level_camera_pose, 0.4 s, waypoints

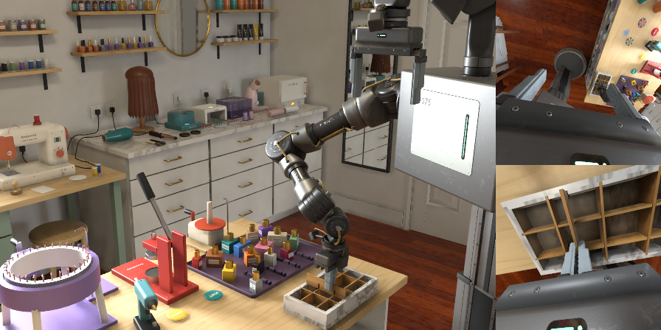R 240 803 1436, -3 100 3, 67 0 74, 3. L 253 157 989, 0 100 0, -74 0 68, 110. Base. Camera 881, 0 28 96, 100 1 0
R560701609497600503567500574003 L563539497500600500426500568110 B500500500

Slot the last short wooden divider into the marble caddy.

R560701609499600501569500573000
